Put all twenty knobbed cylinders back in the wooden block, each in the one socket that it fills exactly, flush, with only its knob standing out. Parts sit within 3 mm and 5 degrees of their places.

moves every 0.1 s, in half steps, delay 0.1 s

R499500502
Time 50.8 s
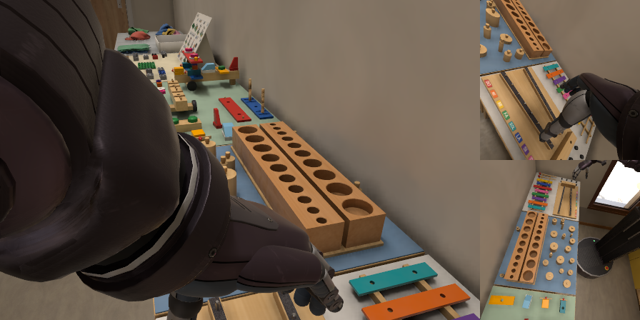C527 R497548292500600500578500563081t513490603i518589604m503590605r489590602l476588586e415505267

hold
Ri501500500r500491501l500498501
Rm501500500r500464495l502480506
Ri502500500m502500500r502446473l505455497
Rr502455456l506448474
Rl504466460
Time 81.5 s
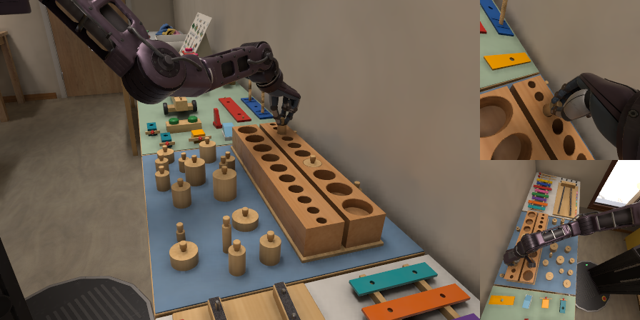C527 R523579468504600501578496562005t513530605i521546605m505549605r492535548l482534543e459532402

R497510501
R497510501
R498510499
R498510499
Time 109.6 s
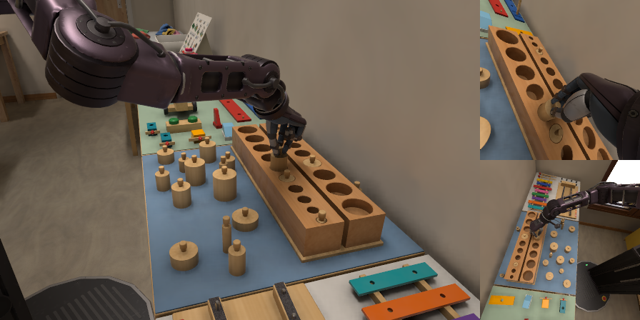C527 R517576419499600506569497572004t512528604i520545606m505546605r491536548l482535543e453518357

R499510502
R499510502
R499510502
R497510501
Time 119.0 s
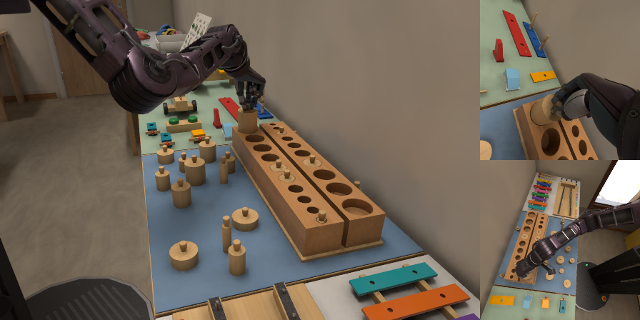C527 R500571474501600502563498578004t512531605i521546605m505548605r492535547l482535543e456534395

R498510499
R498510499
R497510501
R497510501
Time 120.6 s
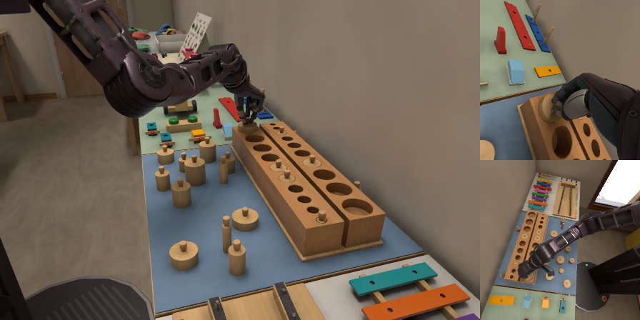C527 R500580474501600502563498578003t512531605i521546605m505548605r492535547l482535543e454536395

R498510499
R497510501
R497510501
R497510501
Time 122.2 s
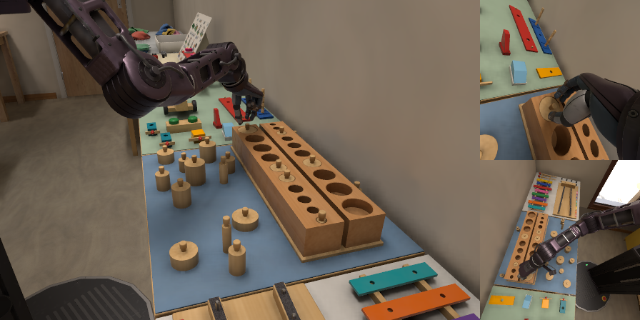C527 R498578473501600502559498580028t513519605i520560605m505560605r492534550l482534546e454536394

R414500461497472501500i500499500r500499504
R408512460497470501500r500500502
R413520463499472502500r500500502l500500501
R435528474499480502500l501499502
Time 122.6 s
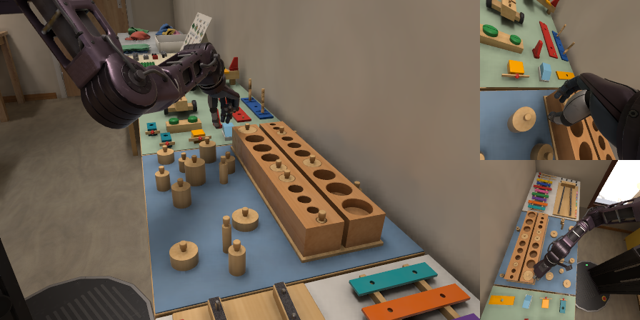C527 R481579465501600500543499590027t512520605i520559605m505559605r492534554l482534548e451535382

R463528485499488502500
R487518495
hold
R499500502
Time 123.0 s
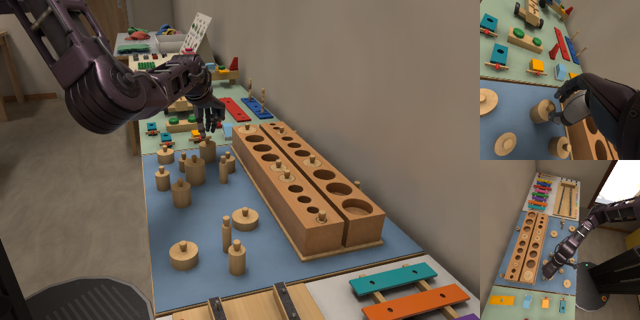C527 R474583462500600500536500593027t512520605i520559605m505559605r492534556l482533550e448535376

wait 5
R499500502
hold
hold
R499514502t500506500i500495500m500495500
R499528502
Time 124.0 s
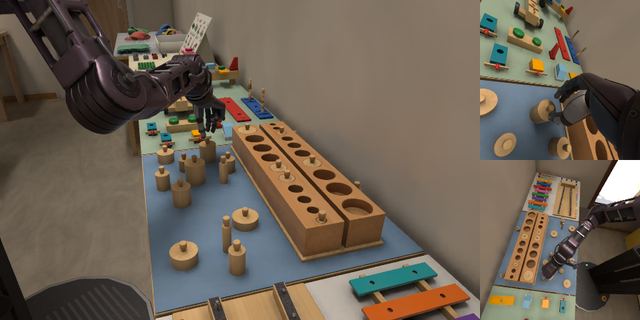C527 R474583462500600500536500593026t512520605i520559605m505559605r492534556l482533550e448535376

R499530502t500506500i500495500m500495500
R500522500t500506500i500495500m500495500
Rt500505500i500495500m500495500
R497504501t500506500i500495500m500495500
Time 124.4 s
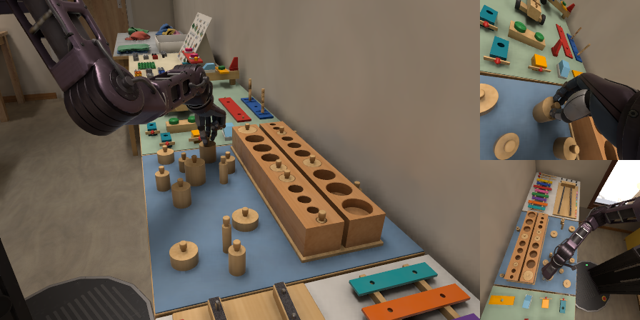C527 R475589462500600500536500593013t512527605i520552606m505552605r492534556l482533550e447536377

Rt500506500i500494500m500495500
Rt500501500i500497500m500495500
Rt501503499m500499500
Rt501509497i499497498m500498498r500500499
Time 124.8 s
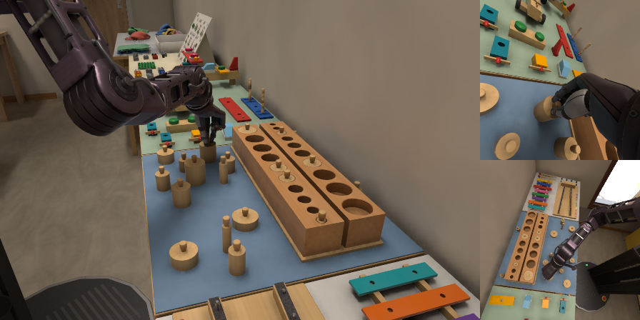C527 R474589462500600500536500593006t512529606i520549606m505548606r492534556l482533550e447536377

R500500500t502514496i499495498m500497498r500500497l500500498
Rm500496498
Ri498494498
Rt501510496i498493497r500500498l501500498
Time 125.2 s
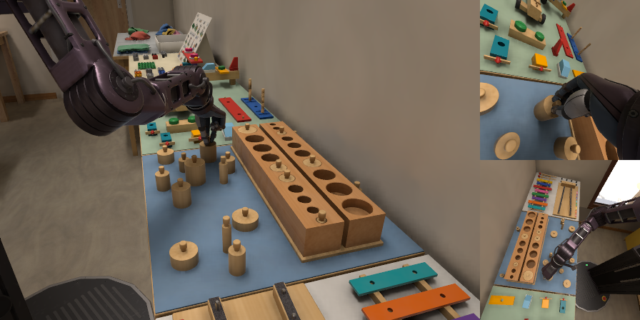C527 R474589462500600500536500593004t512532605i521549606m505548605r492534553l482533548e447536377

Rt501510496i498492497m500495497r500500498
Rr500500498l501500498
R499496502t502511496m500495498r500500498l500500498
R499480502t502512496r500500498
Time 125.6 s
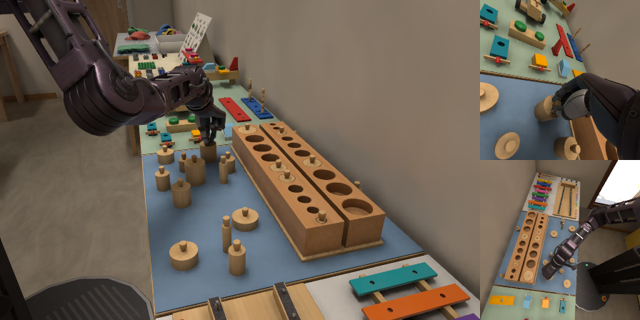C527 R474589462500600500536500593004t512532605i520549605m505547604r492534551l483533546e447536377

R502458501m500496499r500500498l500500498
R512432495500502500500
R525414486500506500500
R548418475498512499500m499495498r499501499l500501499
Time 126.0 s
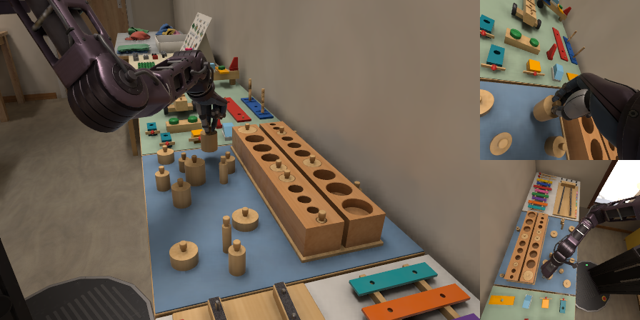C527 R476579461500600500537500593004t512532605i520549606m506548605r492533549l483533544e449534376

R572434465498516499500
R589462458500518500500
R596484452500520500500
R596498452500522500500m500496498r500501499l500501499e515480488
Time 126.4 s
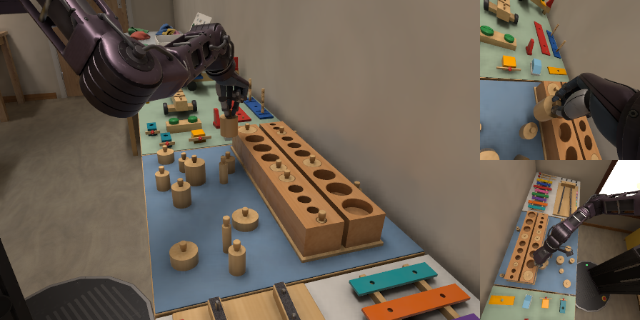C527 R491568454500600500547500588004t512532605i520549606m505547605r491534548l482534544e456527371

R590502456500520500500
R566510466500514500500
R542512479498510499500
R518510491
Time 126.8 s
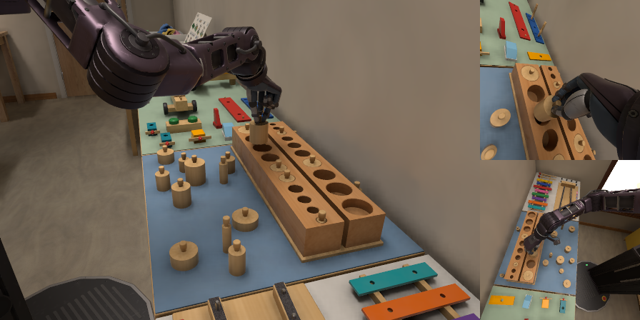C527 R508569445499600500558500582003t512532605i520549606m505547605r492535547l482535543e459523370

hold
R497500501501500498500
hold
hold
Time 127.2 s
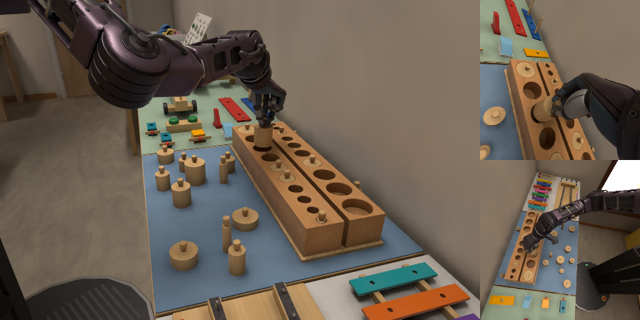C527 R510570445500600500559500581003t512532605i520549606m505547605r492535547l482535543e460523370

hold
R498504499503500499500
R496508498505500498500
R496510498
R496510500
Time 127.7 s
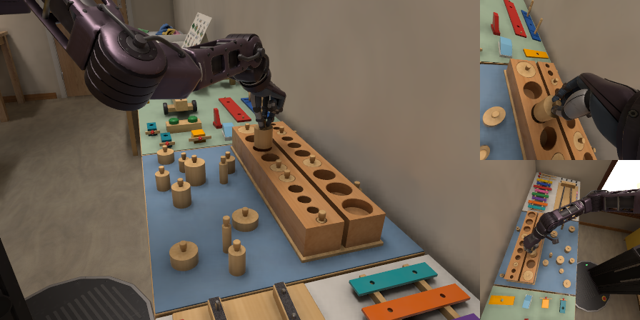C527 R509571444501600502559498581003t512532605i520549606m505547605r492535547l482535543e459523369

R497510501
R497512501
R499512502
R499512502
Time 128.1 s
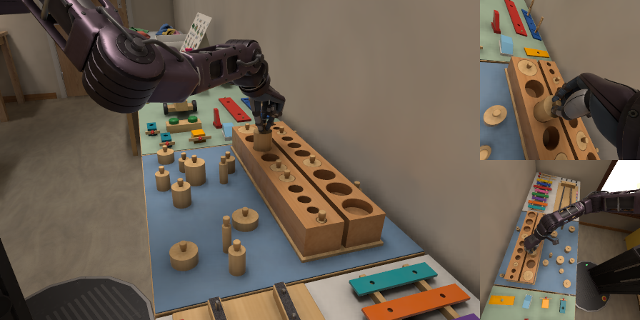C527 R509574444501600502559498581003t512532605i520549606m505547605r492535547l482535543e458524369

R499510502t501511496i498492497r500501500
R497510501
R497510501
R498510499
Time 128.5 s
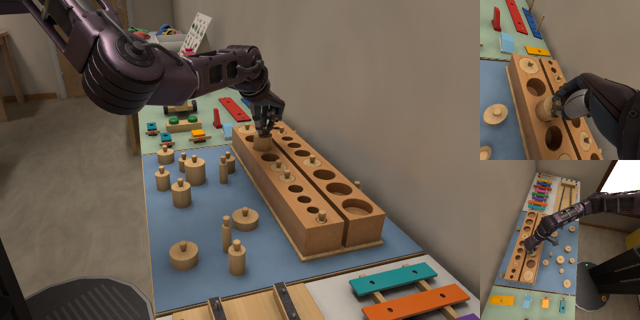C527 R509576444501600503559498581003t512532604i520549605m505547605r492536547l482535543e457525370

R500510500
R499510502
R499510502
R497510501
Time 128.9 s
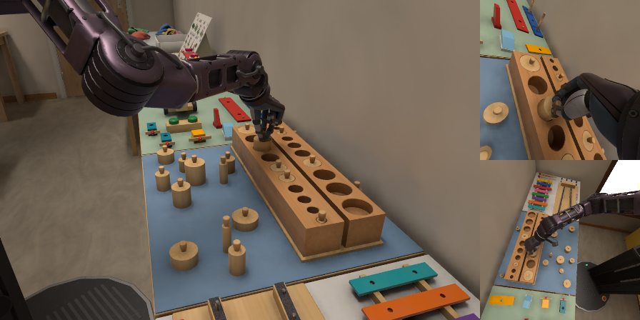C527 R509578444501600503559498581004t512532604i520549605m505547605r492536547l482535543e457526371

R497512501
R497512501
R499510502
R499510502
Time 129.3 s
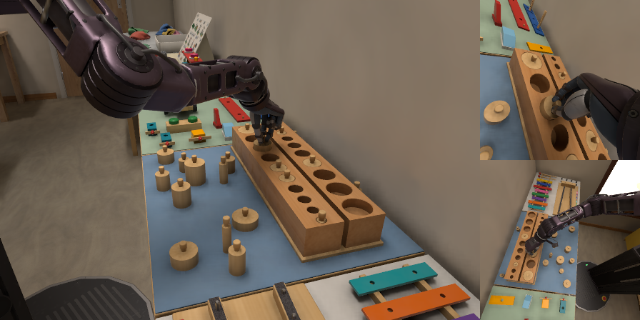C527 R509581444501600503559498581004t512532604i520549605m505547605r492536547l482535543e456527371

R499510502
R497510501
R497512501
R498512499
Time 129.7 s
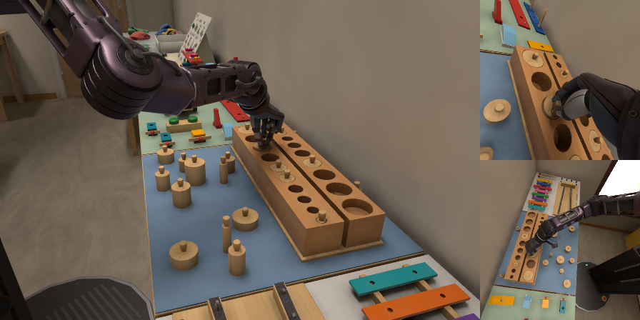C527 R509583444501600503559498581004t512532604i520549605m505547605r492536547l482535543e456528372

hold
R499502502
R499498502
hold
hold
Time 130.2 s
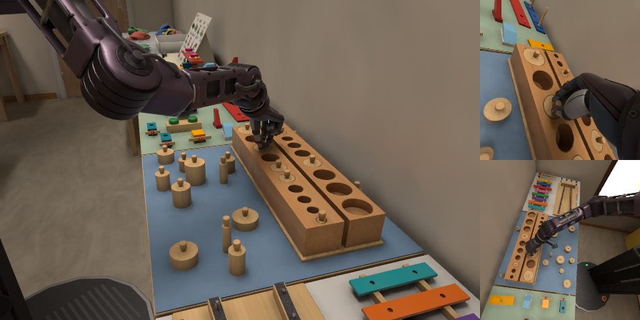C527 R509584444501600502559498581003t512532604i520549605m505547605r492536547l482535543e456528373

hold
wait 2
R497500501500498500500t500506498i499495498m500498499
R497498501t500501500i500499500m500499500
R500496500500498500500t500498500i500502500m500502500
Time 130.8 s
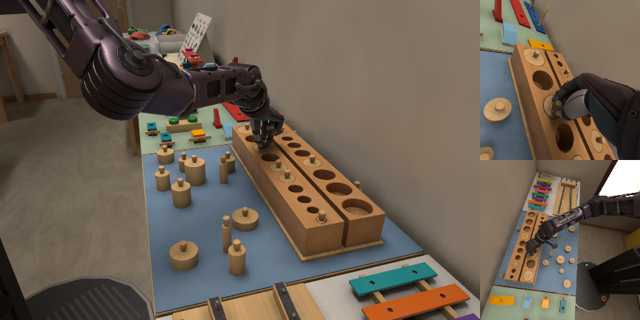C527 R509584444501600503559498581004t512532604i520549605m505547605r492536547l482535543e456528372

R499492502t500496500i500504500m500504500
R499480502t500491500i500509500m500510500r500500501l500500501
R496466500t501489499i499510499m500511500l500499503
R482464491t501492500i499506500r500498505l500498505
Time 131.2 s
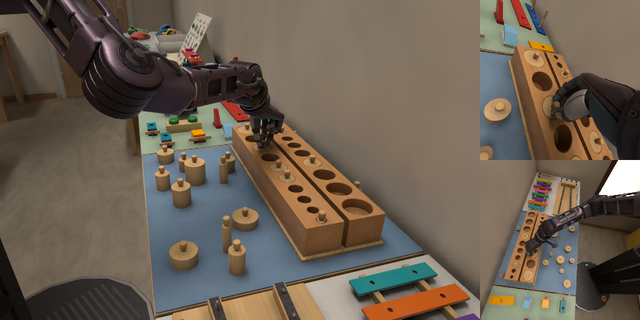C527 R509582444501600503558497581012t512527605i521553605m504551605r492536547l482535543e456527372

R464472482m501503500r500499503
R440486472497500501500t500499500r500497504l500500503
R422498463r500499503l500500502
R417510460497502501500
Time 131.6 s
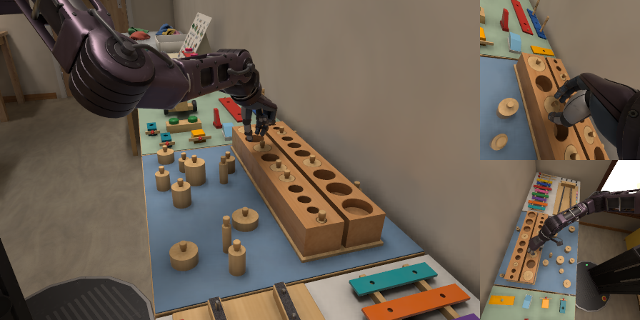C527 R503577441501600502558498581027t512519605i520559605m505559605r492534551l482533548e454525365

R423518461497502501500
R444524474r500500501l501500501
R467526485r500500501
R487518495r500500501
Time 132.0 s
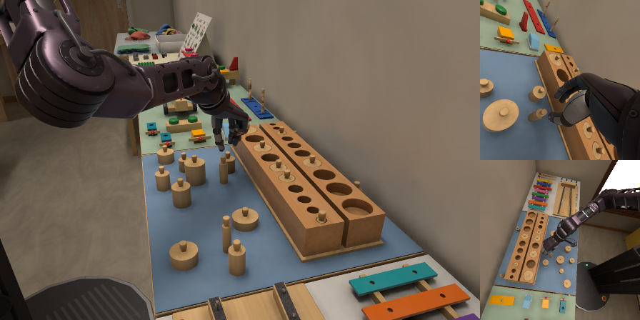C527 R488580433500600500559499581027t512520604i520559605m505558605r492533554l482533549e444524355

hold
hold
hold
hold
R499516502t500504500i500495500m500496500
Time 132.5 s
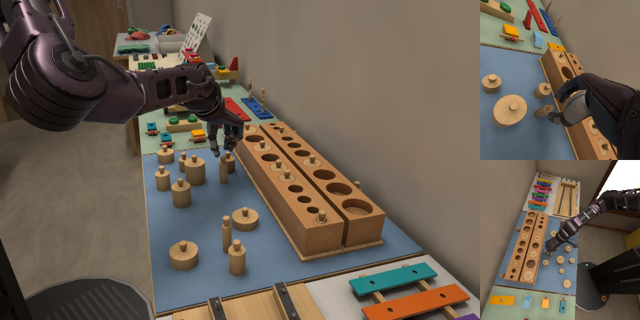C527 R486582432500600500559500581027t512520604i520559605m505558605r492533555l482533550e443525355

R499530502
R499532502t500504500i500494500m500495500
R499520502t500504500i500494500m500495500
R499510502i500494500m500495500
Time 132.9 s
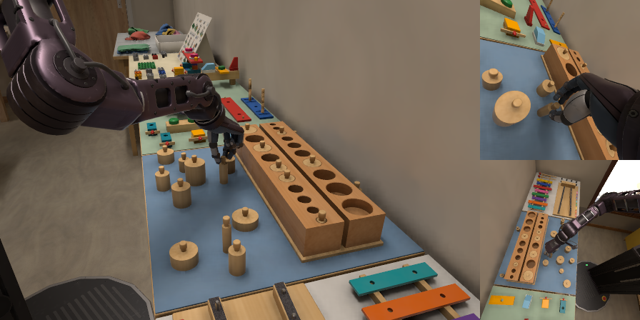C527 R486587432500600500559500581018t513524604i520554606m505554605r492533555l482533550e442527356

Rt500503500i500494500m500495500
Rt500504500i500494500m500495500
Rt500504500i500494500m500495500
Rt500504500i500494499m500495500
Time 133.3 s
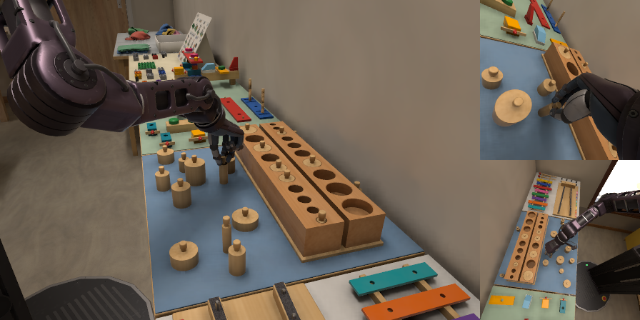C527 R486588432500600500559500581008t513527604i520547606m505548605r492533555l482533550e442527357

Rt500502500i500497499m500499500
Rt501507497i499497498m500498498r500501499l500500499
Rt501510497r500500498l500500498
Rt501510497i499495499m499496498r500500497
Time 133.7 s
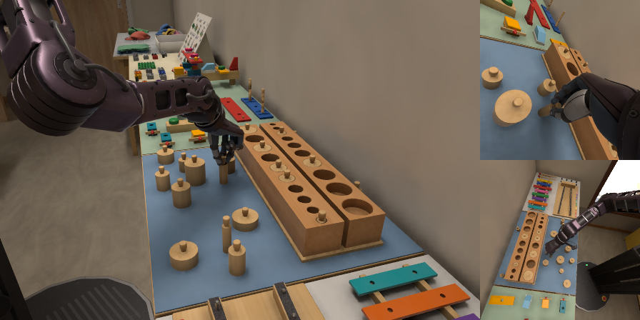C527 R486588432500600500559500581006t513528604i520545606m506547605r492534554l482533549e442527357

Rl500500498
R499496502t501508498i499493498m499495498r500500498l501500498
R499478502i498494498r500500498
R502456505i498495498m500495498r500500498l500500498
